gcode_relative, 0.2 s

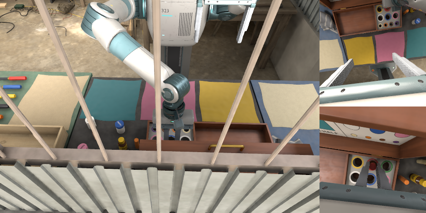R 751 -22 76, 21 -1 -98, 0 -100 1, 22. L 509 120 375, 0 0 -100, 0 -100 0, 128. Base. Camera 1144 -45 784, -64 -3 -77, -3 100 -1

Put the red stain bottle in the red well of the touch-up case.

T1 G91 G1 X-0.1 Y-0.8 Z-0.5 A0.0 B0.0 C0.0 S34.7
